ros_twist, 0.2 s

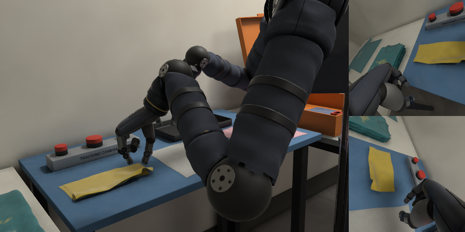R 429 -149 133, 1 0 -100, 98 19 1, 9, tips 15 29 124, 15 64 126, 6 43 74, -10 40 66, -21 39 60. L 427 148 131, 0 0 -100, -100 -7 0, 10, tips 15 -29 124, 15 -65 125, 7 -43 74, -10 -40 66, -21 -39 60. Base. Camera 162 877 441, 22 -94 -26, -98 -21 -6

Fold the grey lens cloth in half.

right_twist: {linear: {x: 0.000, y: 0.000, z: 0.000}, angular: {x: 0.00, y: 0.00, z: 0.00}}
right_gripper: {position: 0.010}
right_thumb: {thumb_x: 0.000, thumb_y: 0.000, thumb_z: 0.000}
right_index: {index_x: 0.000, index_y: 0.000, index_z: 0.000}
right_middle: {middle_x: 0.000, middle_y: 0.000, middle_z: 0.000}
right_ring: {ring_x: 0.000, ring_y: 0.000, ring_z: 0.000}
right_little: {little_x: 0.000, little_y: 0.000, little_z: 0.000}
left_twist: {linear: {x: 0.000, y: 0.000, z: 0.000}, angular: {x: 0.00, y: 0.00, z: 0.00}}
left_gripper: {position: 0.010}
left_thumb: {thumb_x: 0.000, thumb_y: 0.000, thumb_z: 0.000}
left_index: {index_x: 0.000, index_y: 0.000, index_z: 0.000}
left_middle: {middle_x: 0.000, middle_y: 0.000, middle_z: 0.000}
left_ring: {ring_x: 0.000, ring_y: 0.000, ring_z: 0.000}
left_little: {little_x: 0.000, little_y: 0.000, little_z: 0.000}
cmd_vel: {linear: {x: 0.000, y: 0.000}, angular: {z: -0.14}}
